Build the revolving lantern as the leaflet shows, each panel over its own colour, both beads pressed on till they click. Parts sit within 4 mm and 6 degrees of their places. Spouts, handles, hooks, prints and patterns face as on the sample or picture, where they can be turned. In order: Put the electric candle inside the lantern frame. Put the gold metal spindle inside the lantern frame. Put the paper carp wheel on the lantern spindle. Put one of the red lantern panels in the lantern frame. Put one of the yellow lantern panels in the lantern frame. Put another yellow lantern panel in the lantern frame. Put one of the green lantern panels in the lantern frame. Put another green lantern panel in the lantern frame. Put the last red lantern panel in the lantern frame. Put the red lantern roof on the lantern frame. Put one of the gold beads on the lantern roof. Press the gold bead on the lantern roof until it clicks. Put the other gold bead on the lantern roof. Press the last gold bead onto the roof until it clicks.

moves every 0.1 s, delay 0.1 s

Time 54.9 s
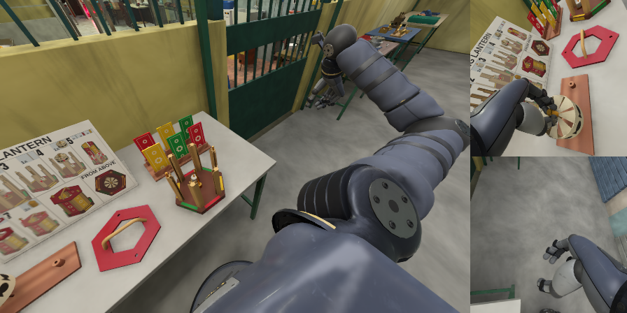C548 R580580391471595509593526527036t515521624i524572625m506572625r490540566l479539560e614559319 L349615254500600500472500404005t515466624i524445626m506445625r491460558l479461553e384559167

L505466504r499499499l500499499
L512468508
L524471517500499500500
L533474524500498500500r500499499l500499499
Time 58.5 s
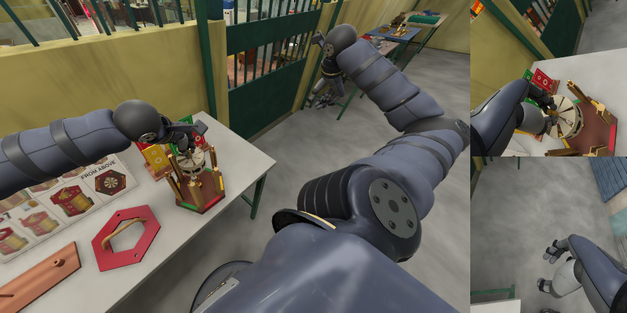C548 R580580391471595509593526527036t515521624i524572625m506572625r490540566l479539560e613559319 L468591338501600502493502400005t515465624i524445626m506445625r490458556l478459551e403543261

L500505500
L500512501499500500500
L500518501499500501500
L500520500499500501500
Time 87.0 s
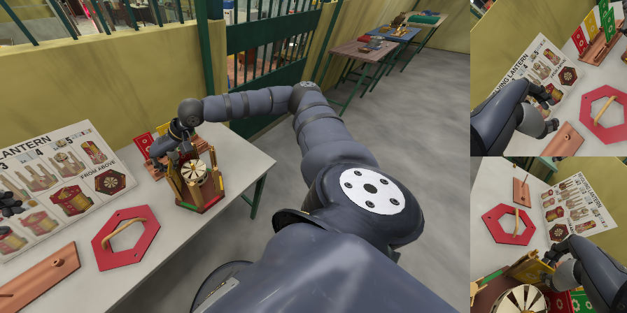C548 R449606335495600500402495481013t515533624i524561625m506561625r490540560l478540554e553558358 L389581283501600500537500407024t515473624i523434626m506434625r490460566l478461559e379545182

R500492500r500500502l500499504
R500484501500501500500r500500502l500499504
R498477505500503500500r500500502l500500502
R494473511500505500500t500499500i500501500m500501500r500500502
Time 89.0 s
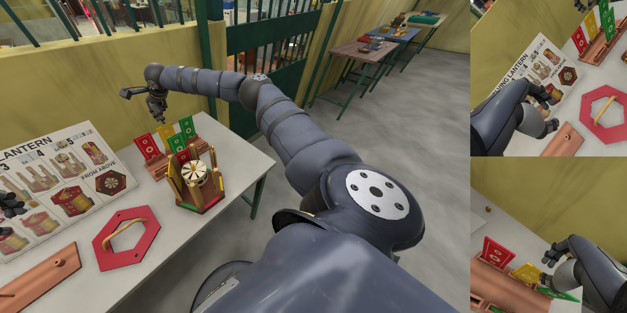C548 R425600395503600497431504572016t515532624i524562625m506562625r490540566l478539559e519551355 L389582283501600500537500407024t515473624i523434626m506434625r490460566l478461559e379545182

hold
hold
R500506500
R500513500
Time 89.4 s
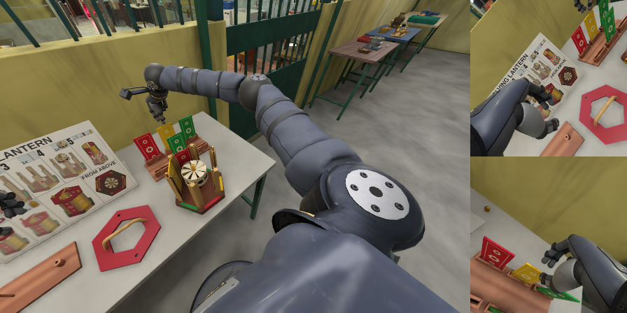C548 R425600395502600498431503572016t515532624i524562625m506562625r490540566l478539559e518552355 L389582283501600500537500407024t515473624i523434626m506434625r490460566l478461559e379545182

R500519500
R501520500
R501516500
R500510500
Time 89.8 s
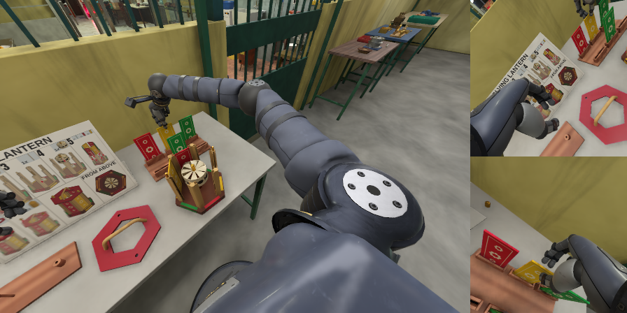C548 R426608395503600497431504572016t515532624i524562625m506562625r490540566l478539559e518555355 L389582283501600500537500407024t515473624i523434626m506434625r490460566l478461559e379545182

R500505500
hold
hold
Rt500504500i500496500m500496500
Rt500505500i500495500m500495500
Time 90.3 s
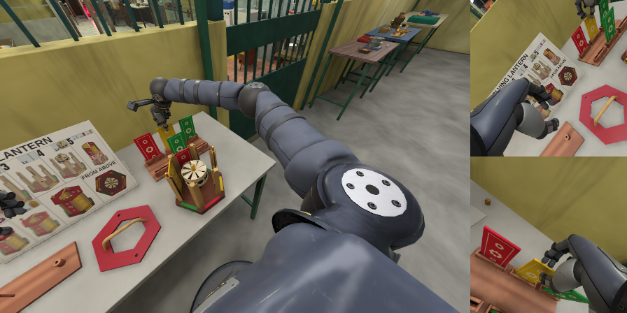C548 R426610395503600498431504572016t515532624i524562625m506562625r490540566l478539559e518557355 L389582283501600500537500407024t515473624i523434626m506434625r490460566l478461559e379545182

Ri500495500
Rt500504500i500495500m500495500
Rt500504500i500495500m500495500
Rt500504500i500495500m500495500
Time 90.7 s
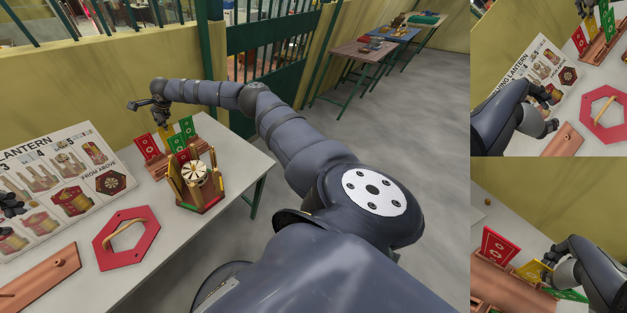C548 R426610395503600498431504572006t515536624i524557625m506557625r490540566l478539559e518557355 L389582283501600500537500407024t515473624i523434626m506434625r490460566l478461559e379545182

Rt500501500i500496500m500497500
Rt501504498i499498499m500499499
Rt501509496i499497498m499497497r500500497l500500497
Rt501511496l501500497
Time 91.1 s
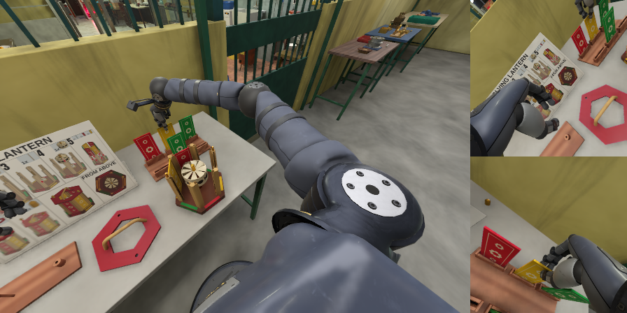C548 R425610395503600498431504572002t515537625i524553626m507554626r490540566l478539559e518556355 L389582283501600500537500407024t515473624i523434626m506434625r490460566l478461559e379545182

Rt501510497i499496498m500496498r500500497
Rr500500497l501501498
Rt501508498l501500498
Rr500500497l500500498
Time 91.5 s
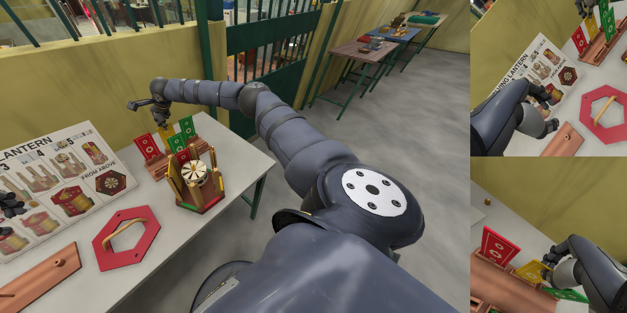C548 R426610395503600498431504572000t515539624i524554625m507554625r490540562l479540556e518556355 L389582283501600500537500407024t515473624i523434626m506434625r490460566l478461559e379545182

Rm499495498r500500497l500500498
R500498500
R500491500r500501497l500501498
R500482500
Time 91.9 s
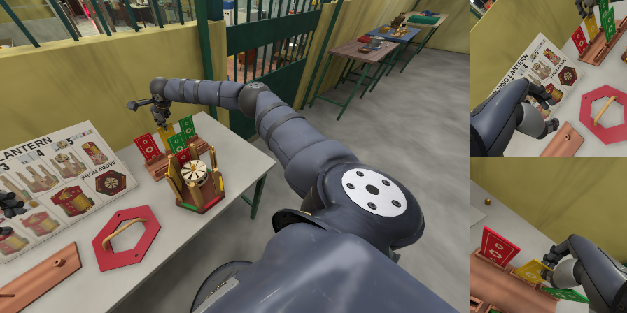C548 R426609395503600497431504572000t515539624i524554625m506554625r490540559l479540554e518556355 L389582283501600500537500407024t515473624i523434626m506434625r490460566l478461559e379545182

R502470499500499500500e503484501 Le500501500
R504461497500498500500t501509497r499501499l500501498e507479501
R508453494500496501500e510478503
R511449491499494501500e514480503
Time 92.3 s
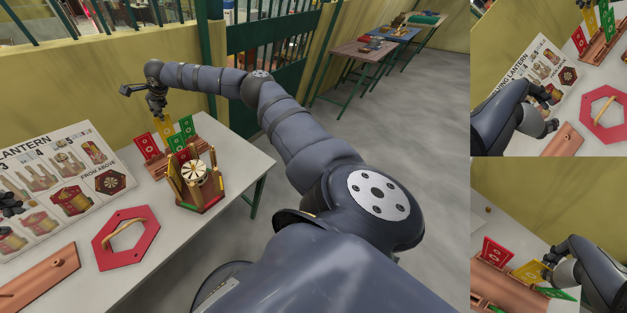C548 R427595394502600498429503571000t515539624i524554625m506554625r490541557l478541551e520549355 L389581283501600500537500407024t515473624i523434626m506434625r490460566l478461559e379545182

R513447490499493501500i499496499r500502499e514478502
R513448490499493501500e514477500
R512448490500493501500
R512447489500492500500
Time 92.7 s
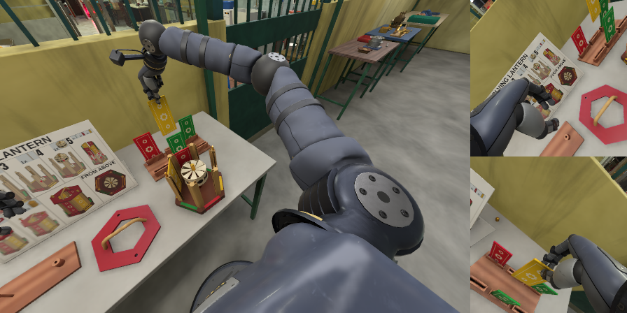C548 R432573390501600497423502563000t515539624i524554625m506554625r490543556l478542551e526541356 L389582283501600500537500407024t515473624i523434626m506434625r490460566l478461559e379545182

R513448490499493500500
R513448490499493501500
R513448490499493501500
R512448490499493500500e501476492
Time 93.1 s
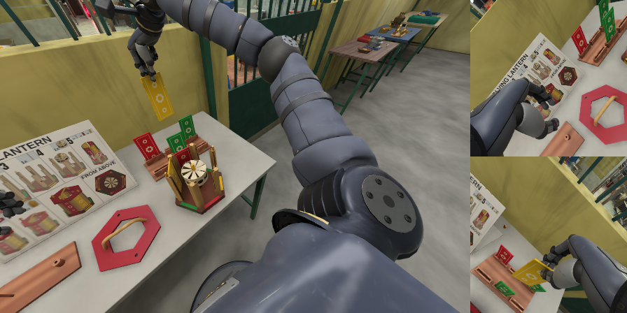C548 R437550385500600497416502554000t515539624i524554626m506554625r490543556l478542551e529532355 L389582283501600500537500407024t515473624i523434626m506434625r490460566l478461559e379545182

R512448490499493500500
R512448489500493501500
R513448489500493501500
R514449489499493501500
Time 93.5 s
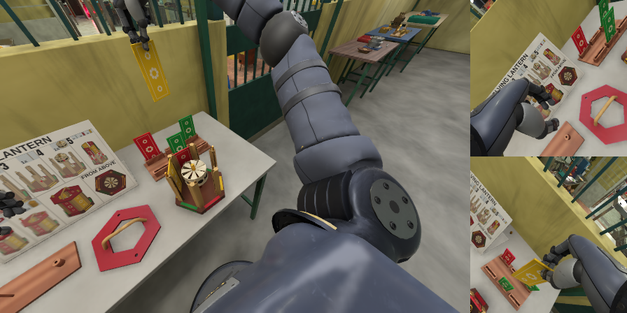C548 R443527381499600496411501545000t515539624i524554626m506554625r490543556l478542551e529522351 L389582283501600500537500407024t515473624i523434626m506434625r490460566l478461559e379545182

R517451487499492500500
R521454483499492500500e501475486
R527461478500492501500
R534469474500492501500
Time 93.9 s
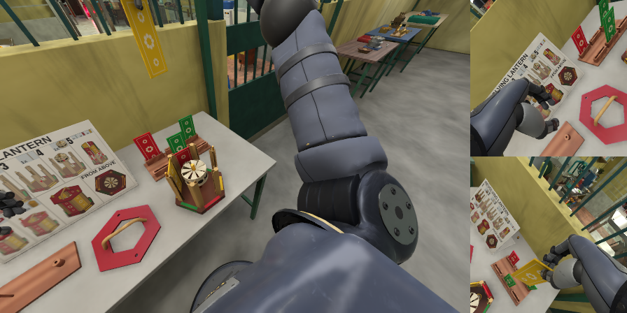C548 R451507374499600495406501535000t515539624i524554626m506554625r490543556l478542551e528512346 L389582283501600500537500407024t515473624i523434626m506434625r490460566l478461559e379545182

R539479471499492501500
R541488468498492500500
R542497467499492500500e539507506
R541505467499492500500
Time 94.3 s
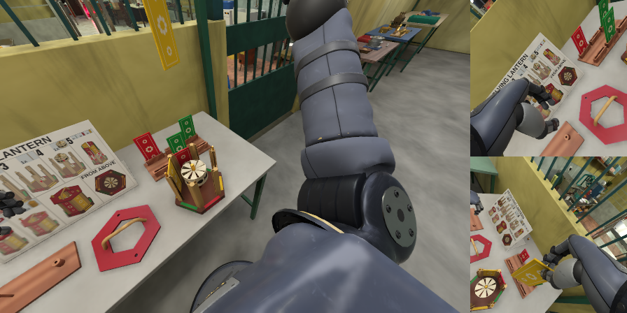C548 R467499361498600494403500523000t515539624i524554626m506554625r490543556l478542551e539510347 L389582283501600500537500407024t515473624i523434626m506434625r490460566l478461559e379545182

R539517469498491501500
R534529473498491501500
R524541481498491500500
R515549488498491500500
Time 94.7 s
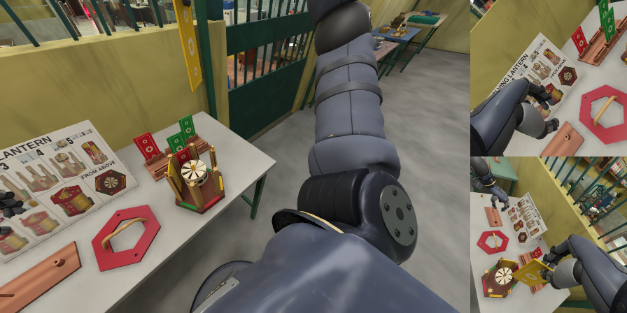C548 R483508349497600493401498510000t515539624i524554626m506554625r490543556l478542551e556519350 L389581283501600500537500407024t515473624i523434626m506434625r490460566l478461559e379545182

R507554494498491500500e529534504
R502555498498492500500t500508497i499495498m500496498e527531501
R500555500498493500500e524528499
R500555500499493501500
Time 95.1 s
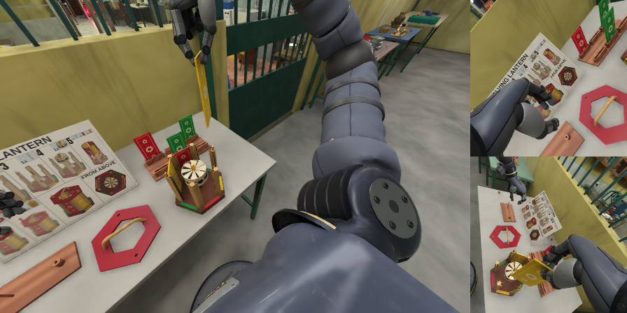C548 R486531346498600491400498498000t515539624i524554625m507554625r490543556l478542551e569533352 L389582283501600500537500407024t515473624i523434626m506434625r490460566l478461559e379545182

R500554500499493501500
R500552500499493500500
R500546500499494500500
R500538500499496500500
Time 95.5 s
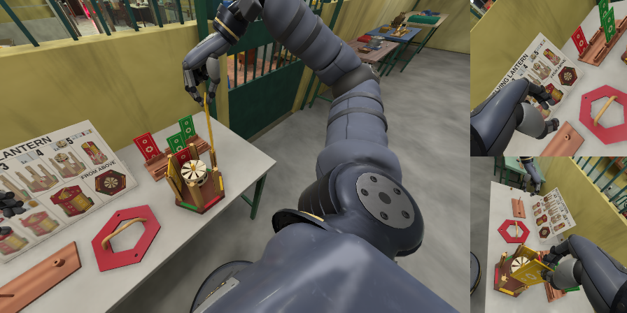C548 R486554346499599489401498487000t515539624i524553625m507554625r490543556l478542551e577544351 L389582283501600500537500407024t515473624i523434626m506434625r490460566l478461559e379545182

R500526500500497500500
R500515500500498501500
R500507500
hold
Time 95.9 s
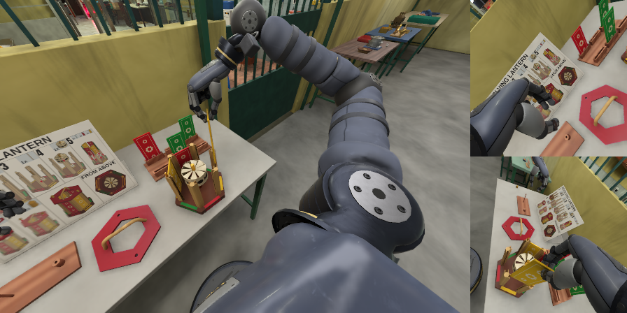C548 R486564346499599489401497483000t515539624i524553625m507554625r490543556l478542551e581549349 L389582283501600500537500407024t515473624i523434626m506434625r490460566l478461559e379545182

hold
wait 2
R499500499
hold
R499501499
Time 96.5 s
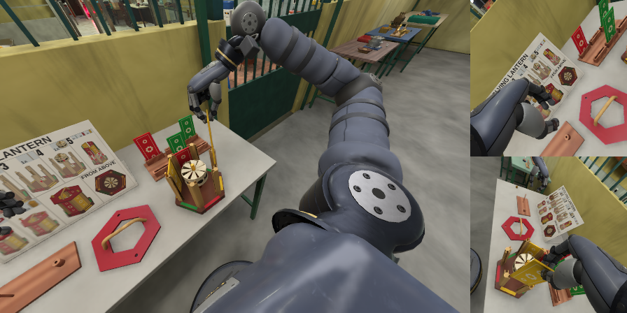C548 R485564346499599488401497483000t515539624i524553625m507554625r490543556l478542551e581549349 L389582283501600500537500407024t515473624i523434626m506434625r490460566l478461559e379545182

hold
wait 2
R500501500
R500502500
R500502500
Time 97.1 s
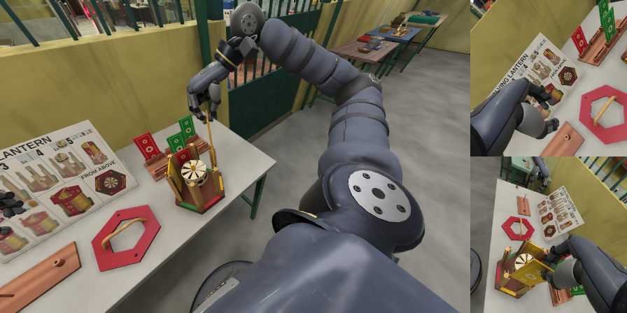C548 R485564346499599488401497483000t515539624i524553625m507554625r490543556l478542551e581549349 L389582283501600500537500407024t515473624i523434626m506434625r490460566l478461559e379545182

R500502499
R500504499
R500506500
R499506502
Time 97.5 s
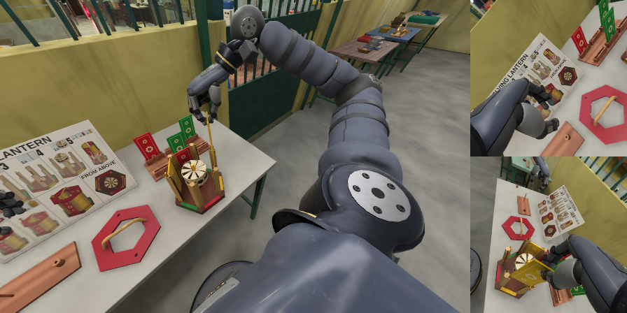C548 R485566346499599488401497483000t515539624i524553625m507554625r490543556l478542551e581549349 L389582283501600500537500407024t515473624i523434626m506434625r490460566l478461559e379545182

R499506503
R500507502
R501507500i499497499
R500504499
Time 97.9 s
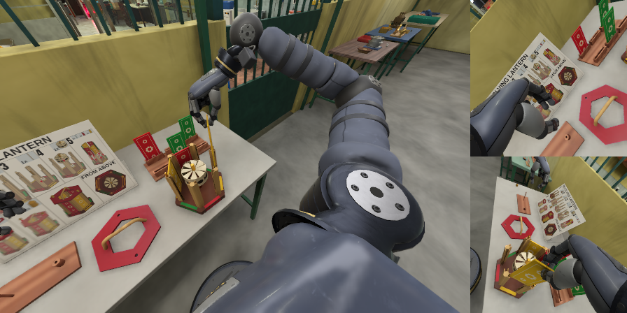C548 R485569347499599488401497483000t515539624i524553625m507554625r490543556l478542551e582550349 L389582283501600500537500407024t515473624i523434626m506434625r490460566l478461559e379545182

R500501500
hold
hold
R501506497502500500500
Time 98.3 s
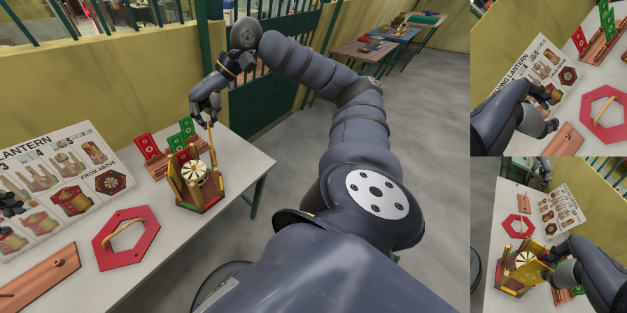C548 R485570347499599488401497483000t515539624i523554625m507554625r490543556l478542551e582551349 L389582283501600500537500407024t515473624i523434626m506434625r490460566l478461559e379545182

R502514493505499501500
R503525489508499502500
R503534487509500503500
R502542491507500503500
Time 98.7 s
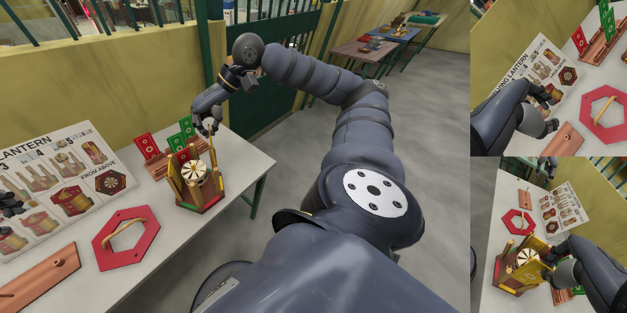C548 R486578344497600497402496482000t515539624i523554625m507554625r490543556l478542551e585552347 L389582283501600500537500407024t515473624i523434626m506434625r490460566l478461559e379545182

R501546497
R501545500
R500541500
R500532500e501503499
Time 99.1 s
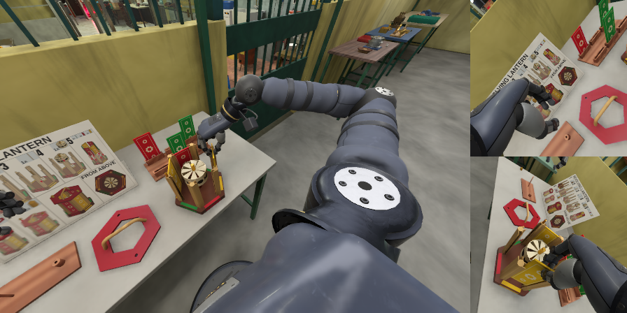C548 R486597342495600501402495482000t515539624i523554625m507554625r490543556l478542551e590555344 L389582283501600500537500407024t515473624i523434626m506434625r490460566l478461559e379545182

R500523500
R499515500
R499510500
R500505500
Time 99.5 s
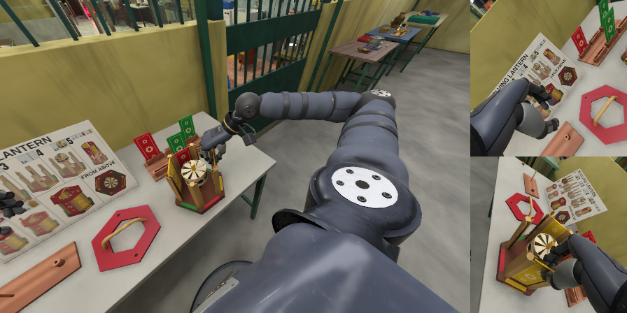C548 R486606342495600501402495482000t515538624i523553625m507553625r490543556l478542551e591557343 L389582283501600500537500407024t515473624i523434626m506434625r490460566l478461559e379545182

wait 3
Rt501507498i500498499
Rt500502500i500499500m500499500
Rt500499500i500501500m500501500
Rt500498500i500502500m500502500
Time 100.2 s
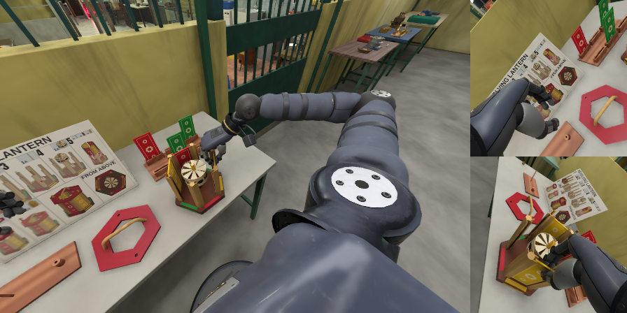C548 R486606342494600501402495482001t514538624i524554625m507554625r490543556l478542551e591557343 L389582283501600500537500407024t515473624i523434626m506434625r490460566l478461559e379545182

Rt500497500i500504500m500504500
Rt500496500i500505500m500505500
Rt500496500i500506500m500506500r500498504l500499504
Rr500499504l500499503
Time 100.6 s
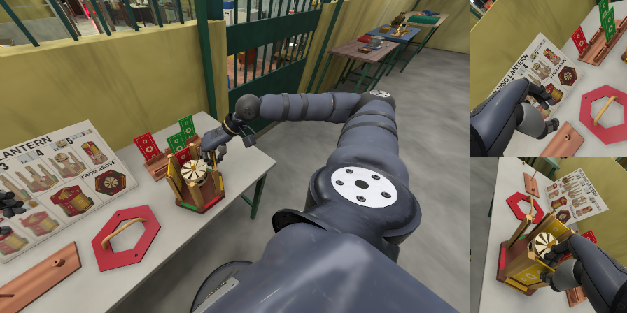C548 R486607342495600501402495482009t514534624i523558625m507558625r490543556l478542551e591557343 L389582283501600500537500407024t515473624i523434626m506434625r490460566l478461559e379545182

Rt501499500r500498507l501498506
Rr500500504l500499503
R500498500r500500504
R500492500r500500502l500500502
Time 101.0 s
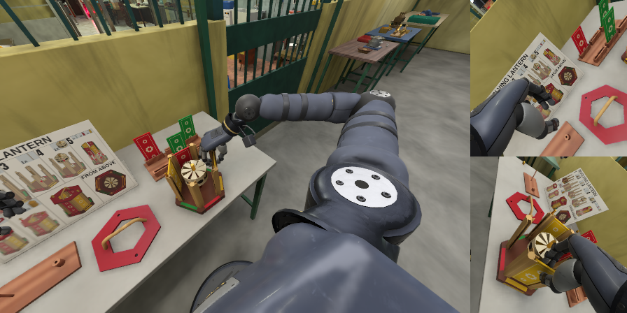C548 R486607342495600501402495482014t515532624i524561625m507561625r490541562l478540556e591557343 L389582283501600500537500407024t515473624i523434626m506434625r490460566l478461559e379545182

R499484500r500500502
R496473503500503499500
R491464506500508499500t500499500i500501500m500501500r500499501l501500502
R484466512500513499500r500499501
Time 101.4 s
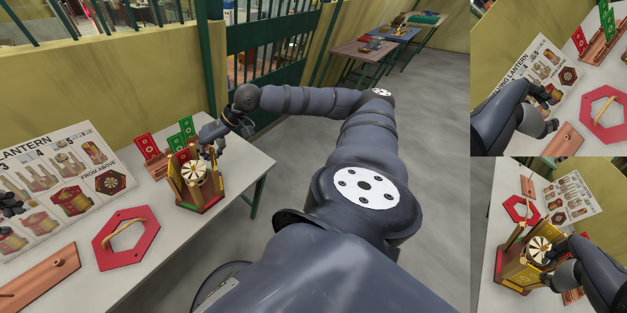C548 R485598343495600501401496485014t515532624i524561625m507561625r490541565l478540558e590556344 L389582283501600500537500407024t515473624i523434626m506434625r490460566l478461559e379545182

R477473519500516498500e475494516
R468483525499519498500r500500501e466495519
R462490530499521498500e458495520
R460495532499521498500e455497518
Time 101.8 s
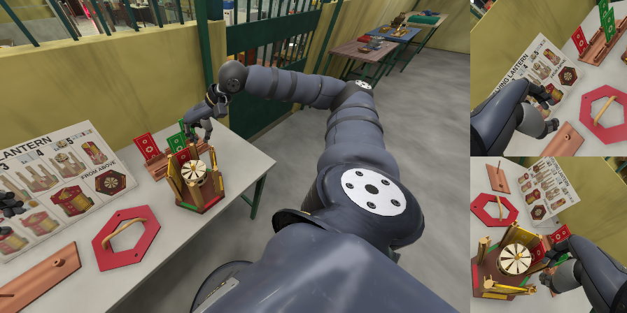C548 R474588352498600501401498511016t515531624i524562625m507562625r490540566l479539559e580554350 L389582283500600500537500407024t515473624i523434626m506434625r490460566l478461559e379545182

R459498532500521498500e454496515
R460503532500521498500
R460507532499522498500
R462513530499522498500
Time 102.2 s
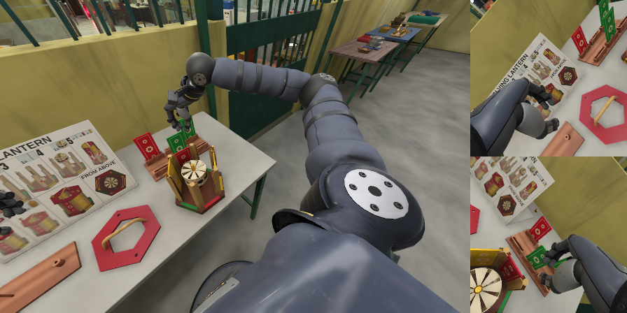C548 R457587366502600499409502541016t515532624i524562625m507562625r490540566l479539560e560552357 L389582283500600500537500407024t515473624i523434626m506434625r490460566l478461559e379545182

R465520528499522498500
R472523523500519499500
R480523516500515499500
R489519510500511499500
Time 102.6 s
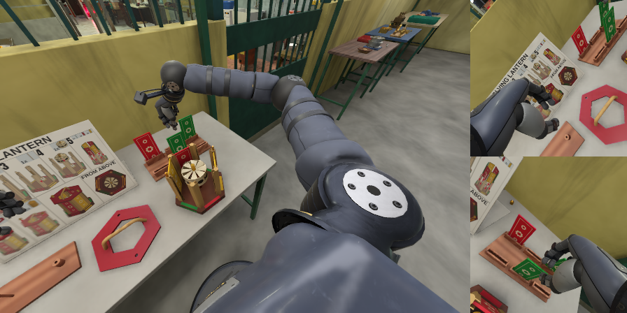C548 R443595377504600497425505566016t515532624i524562625m507562625r490540566l479539560e542554359 L389582283501600500537500407024t515473624i523434626m506434625r490460566l478461559e379545182

R495513506500507500500
R498506502
hold
hold
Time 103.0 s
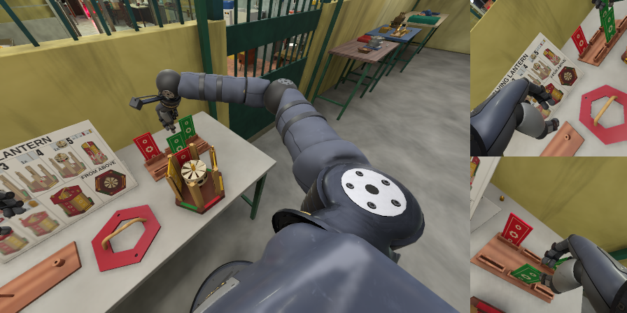C548 R440600379504600496431506572016t515532624i524562625m507562625r490540566l479539560e536556358 L389582283501600500537500407024t515473624i523434626m506434625r490460566l478461559e379545182

hold
R501507500e503500500
R501513500e503502500
R501518500501500501500
R501520500
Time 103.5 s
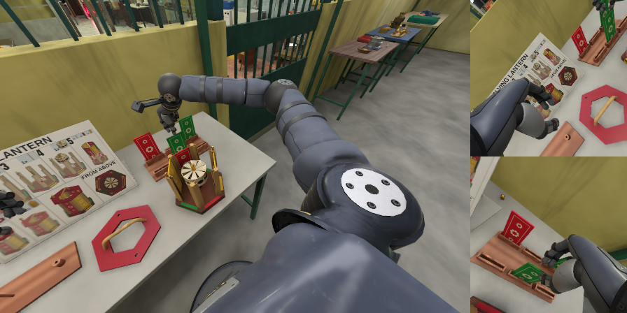C548 R441603379504600496431506572016t515532624i524562625m507562625r490540566l479539560e537556358 L389582283501600500537500407024t515473624i523434626m506434625r490460566l478461559e379545182

R501517500
R500511500
R500505500
hold
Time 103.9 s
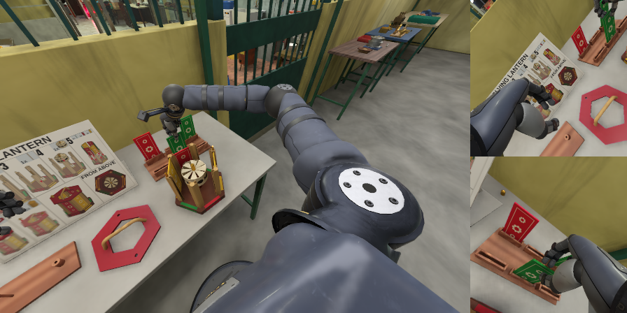C548 R441609379503600497431505572016t515532624i524562625m507562625r490540566l479539560e537560358 L389581283501600500537500407024t515473624i523434626m506434625r490460566l478461559e379545182

hold
Rt500504500i500497500m500496500
Ri500496500
Rt500504500i500496500m500496500
Rt500504500i500495500m500495500
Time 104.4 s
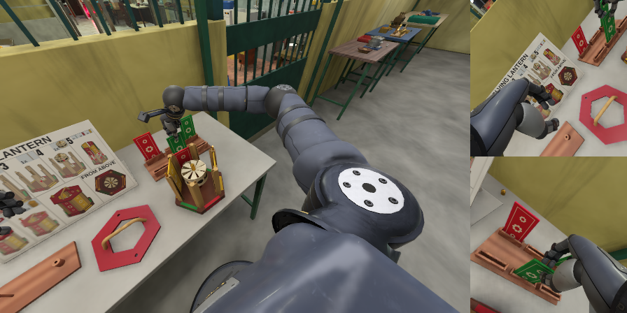C548 R441610379503600497431504572011t515534624i524560625m507560625r490540566l479539560e537560358 L389581283501600500537500407024t515473624i523434626m506434625r490460566l478461559e379545182

Rt500504500i500496500
Rt500504500i500495500m500495500
Rt500504500i500495500m499495500
Rt500501500i500497500m499499500
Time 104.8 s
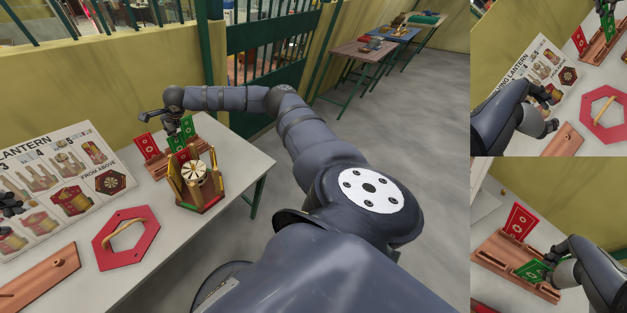C548 R441610379503600497431504572002t515538624i524555625m507555625r490540566l479539560e538560358 L389581283501600500537500407024t515473624i523434626m506434625r490460566l478461559e379545182

Rt500505498i499499499m499499499r500500499l500500499
Rt501510496i499498498m500497498r500500497l500500497
hold
Rt501510497i499495498m500495498r500500497
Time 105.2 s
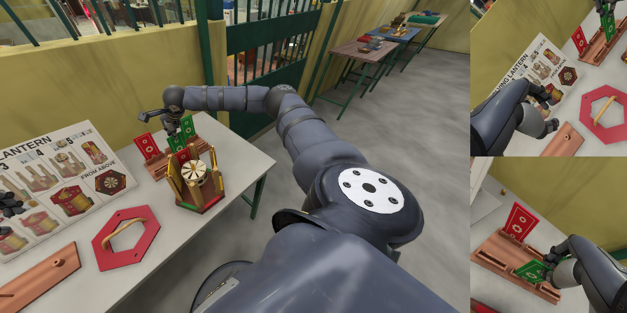C548 R441610379503600497431504572001t515539624i524554625m506554625r490540565l479540558e538560358 L389582283501600500537500407024t515473624i523434626m506434625r490460566l478461559e379545182

Rt501508498r500500497l501501498
Rl501501498
Rt501509497r500500497l501501498
R500499500r500500497l500500498
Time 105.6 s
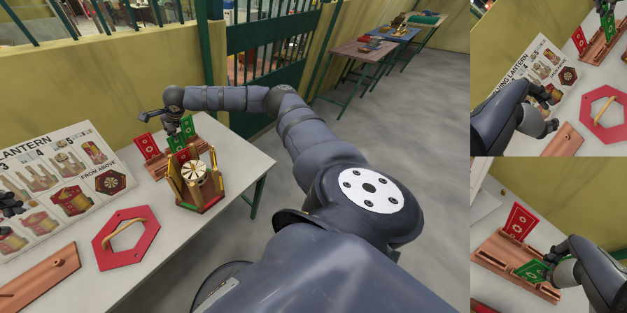C548 R441610379503600497431504572000t515539624i524554625m506554625r490540561l479540555e538560358 L389581283501600500537500407024t515473624i523434626m506434625r490460566l478461559e379545182

R500492500
R500482500500499500500r500501497l500500498
R501469497500497500500
R502459494500493500500
